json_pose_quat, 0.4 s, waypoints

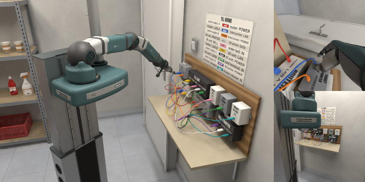R -45 831 1088, 46 68 -58, -83 55 -1, 19, tips 15 23 124, 15 71 126, 6 44 74. Base. Camera 859 -499 1664, -63 65 -41, 73 69 -3
{"arm": {"position": [-0.045, 0.831, 1.088], "rotation": [0.407, -0.421, 0.781, 0.215], "gripper": 0.019, "thumb": [0.015, 0.023, 0.124], "index": [0.015, 0.071, 0.126], "middle": [0.006, 0.044, 0.074]}, "base": [0.000, 0.000, 0.000]}

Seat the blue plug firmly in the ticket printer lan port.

{"arm": {"position": [-0.055, 0.762, 1.129], "rotation": [0.404, -0.430, 0.776, 0.222], "gripper": 0.018, "thumb": [0.015, 0.024, 0.125], "index": [0.015, 0.070, 0.126]}, "base": [0.000, 0.000, 0.001]}
